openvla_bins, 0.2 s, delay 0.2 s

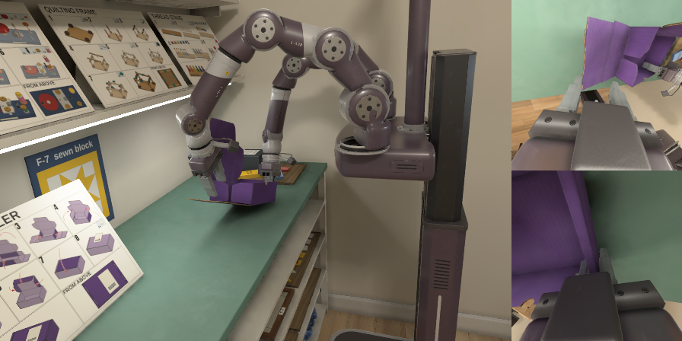R 52 93 1450, -5 100 1, 38 1 92, 13. L -112 40 1104, 21 75 63, 35 -66 67, 52. Base. Camera 561, -8 -95 -31

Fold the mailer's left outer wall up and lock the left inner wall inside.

128 127 129 124 128 130 0 129 154 125 122 129 131 140 128 128 128
